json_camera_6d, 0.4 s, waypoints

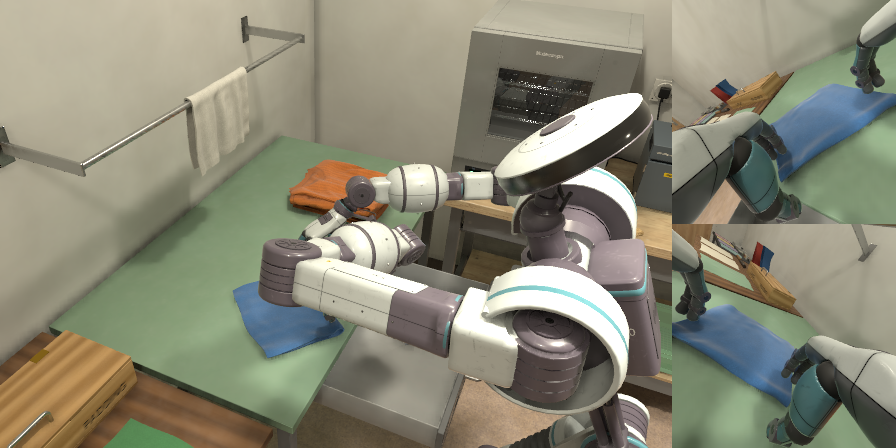R -60 112 1726, -15 84 52, -91 8 -39, 72, tips 22 11 153, 30 104 154, 6 104 154. L 28 236 1554, -14 84 53, 93 -6 36, 73, tips 21 -11 153, 30 -104 155, 6 -104 155. Base. Camera 1938, 1 -82 -57
{"right": {"position": [-0.060, 0.112, 1.726], "rotation": [0.375, 0.539, -0.754, -0.915, 0.085, -0.395], "gripper": 0.072, "thumb": [0.022, 0.011, 0.153], "index": [0.030, 0.104, 0.154], "middle": [0.006, 0.104, 0.154]}, "left": {"position": [0.028, 0.236, 1.554], "rotation": [-0.334, -0.541, 0.772, 0.932, -0.064, 0.358], "gripper": 0.073, "thumb": [0.021, -0.011, 0.153], "index": [0.030, -0.104, 0.155], "middle": [0.006, -0.104, 0.155]}, "base": [0.000, 0.000, 0.000]}

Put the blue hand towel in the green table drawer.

{"right": {"position": [-0.048, 0.093, 1.694], "rotation": [0.035, 0.572, -0.819, -0.992, -0.076, -0.096], "gripper": 0.072, "thumb": [0.022, 0.011, 0.153], "index": [0.030, 0.104, 0.154], "middle": [0.006, 0.104, 0.154]}, "left": {"position": [-0.050, 0.212, 1.527], "rotation": [0.082, -0.565, 0.821, 0.991, 0.130, -0.010], "gripper": 0.073, "thumb": [0.021, -0.011, 0.153], "index": [0.030, -0.104, 0.155], "middle": [0.006, -0.104, 0.155]}, "base": [0.000, 0.000, 0.000]}
